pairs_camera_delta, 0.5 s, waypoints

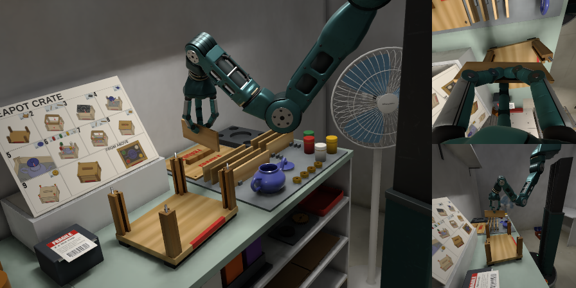R -44 -49 1131, 2 93 36, 16 35 -92, 4, tips 0 -8 149, 7 4 149, -14 8 152. Base. Camera 619, -11 -92 -37

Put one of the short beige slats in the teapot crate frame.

position x=-5 y=+48 z=-28 rotation rx=-3.2 ry=-12.3 rz=-6.2 grip=-4 thumb thumb_x=+0 thumb_y=+4 thumb_z=-2 index index_x=-7 index_y=-4 index_z=-4 middle middle_x=+13 middle_y=-8 middle_z=-8 | base forward=+0 left=+0 turn_left=+0.0
